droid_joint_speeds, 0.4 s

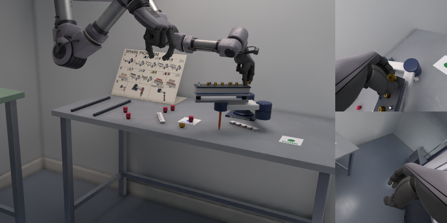R joints 13 16 128 15 -102 11, 480 -321 408, 0 0 -100, 100 -1 0, 32, tips 15 23 124, 23 71 125, 5 71 125, -11 40 66, -27 37 59. L joints 31 -6 59 -42 -89 87, 580 316 232, 0 -1 -100, -11 -99 1, 20, tips 16 -31 124, 22 -65 125, 5 -66 125, -11 -40 63, -27 -38 57. Torso joints 634. Base. Camera 1003 -1310 564, -42 86 -28, 89 45 3

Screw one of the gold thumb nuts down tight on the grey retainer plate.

[0.00, 0.00, 0.00, 0.00, 0.00, 0.00, 0.66, 0.000, 0.000, 0.000, 0.000, 0.000, 0.000, 0.000, 0.000, 0.000, 0.000, 0.000, 0.000, 0.000, 0.000, 0.000, -0.48, 0.18, 0.86, 0.76, 0.73, -1.96, 0.96, -0.001, -0.012, -0.003, 0.000, 0.005, -0.002, 0.000, 0.007, -0.002, 0.000, 0.000, -0.010, 0.000, 0.000, -0.005, 0.000, 0.000, 0.000, 0.000]
